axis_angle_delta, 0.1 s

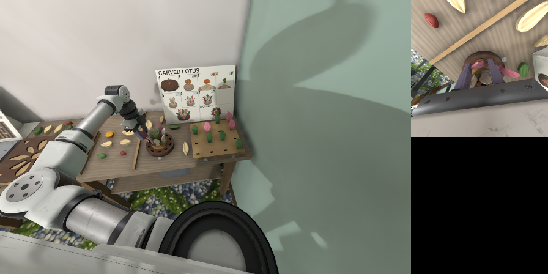R 647 390 881, 1 -10 -100, 100 0 1, 37. Base. Camera 247 12 1390, 64 10 -76, 16 -99 0

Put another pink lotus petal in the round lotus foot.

position: -0.1 -0.1 -0.9; rotation: 0.95 -0.01 0.31 1.6; gripper: 3.6
base: 0.0 0.0 0.0
